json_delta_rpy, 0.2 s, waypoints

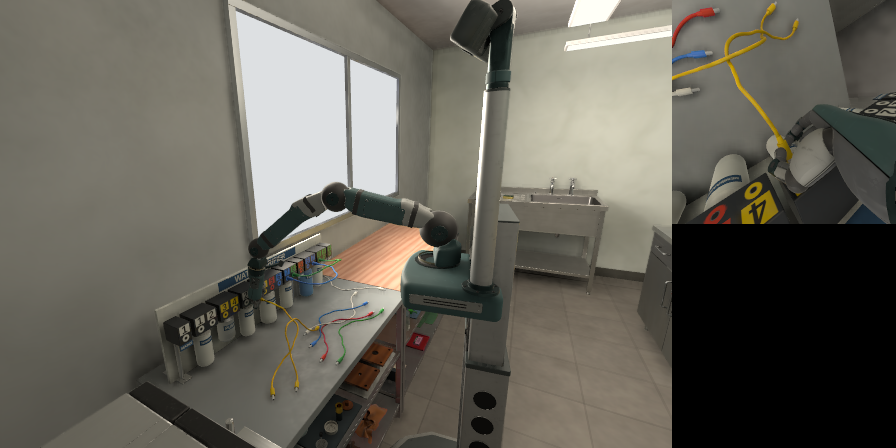R 723 50 172, 32 -56 -76, -8 79 -61, 0, tips 22 38 105, 18 59 107, 6 45 63. Base. Camera -2 1002 768, 36 -90 -25, -93 -37 -4

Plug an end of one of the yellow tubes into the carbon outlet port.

{"arm": {"position": {"x": -7.0, "y": 1.5, "z": 2.0}, "rotation": {"roll": 0.0, "pitch": -0.4, "yaw": -0.1}, "thumb": {"thumb_x": 0.3, "thumb_y": 17.2, "thumb_z": -10.5}, "index": {"index_x": 4.0, "index_y": -18.0, "index_z": -11.0}, "middle": {"middle_x": 0.0, "middle_y": 0.0, "middle_z": -0.8}}, "base": {"forward": -0.2, "left": 0.0, "turn_left": 0.0}}
